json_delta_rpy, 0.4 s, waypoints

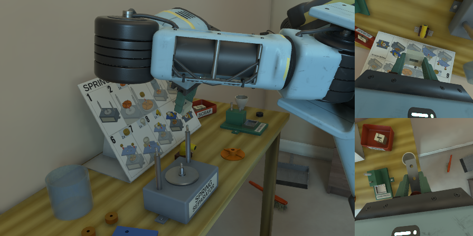R 509 -256 134, 46 12 -88, 26 -97 0, 25. L 461 207 173, 40 -6 -91, -19 97 -15, 42. Base. Camera -155 798 493, 68 -62 -39, -69 -72 -4

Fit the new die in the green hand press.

{"right": {"position": {"x": -0.4, "y": 0.1, "z": 0.9}, "grip": 0.18}, "left": {"position": {"x": -21.4, "y": -144.0, "z": -31.6}, "rotation": {"roll": -3.7, "pitch": 6.2, "yaw": -0.4}, "grip": 0.35}, "base": {"forward": -0.1, "left": 0.1, "turn_left": 0.0}}
